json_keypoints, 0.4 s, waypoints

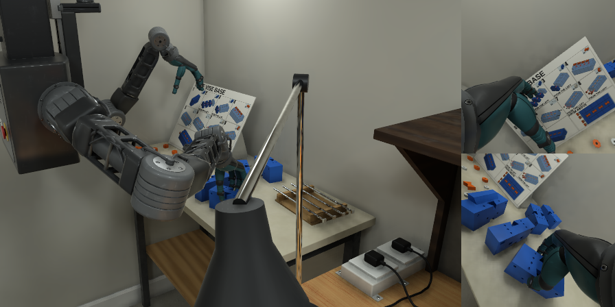R 446 -258 53, 0 0 -100, 91 42 0, 45, tips 16 16 124, 21 76 126, 4 76 125, -13 76 121. L 580 224 270, 0 0 -100, -100 0 0, 96, tips 15 12 123, 21 -106 124, 4 -106 125, -13 -107 122. Base. Camera -179 -1207 595, 52 78 -34, 83 -56 0
{"right": {"points": [446.1, -257.5, 172.8, 416.5, -271.3, 52.9, 475.4, -244.4, 52.7], "thumb": [15.6, 15.9, 124.3], "index": [21.2, 75.7, 125.6], "middle": [3.9, 75.6, 125.3], "ring": [-12.6, 75.6, 121.2]}, "left": {"points": [580.0, 224.4, 390.4, 521.9, 224.4, 270.4, 637.9, 224.4, 270.4], "thumb": [15.0, 12.0, 123.1], "index": [21.1, -105.7, 124.2], "middle": [4.0, -106.2, 125.3], "ring": [-12.5, -106.9, 121.5]}, "base": [0.0, 0.0, 0.000]}

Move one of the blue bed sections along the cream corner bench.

{"right": {"points": [448.4, -278.3, 189.8, 428.0, -293.7, 69.9, 468.2, -263.6, 69.7], "thumb": [16.4, 37.7, 120.3], "index": [21.0, 63.9, 123.6], "middle": [4.0, 68.9, 124.1], "ring": [-12.4, 73.7, 120.8]}, "base": [-0.7, 0.1, 0.000]}
